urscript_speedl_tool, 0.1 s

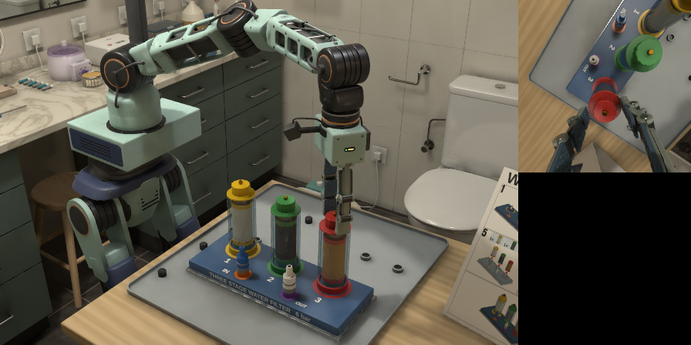R 129 593 959, 0 100 0, -24 0 97, 57. Base. Camera 794, -1 47 88, 100 2 0

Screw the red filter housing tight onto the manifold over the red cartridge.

speedl(in_tool([0.003, -0.002, -0.001, 0.01, 0.01, -1.96]), a=5)
rq_move(150)
set_base([0.000, 0.000, 0.00])
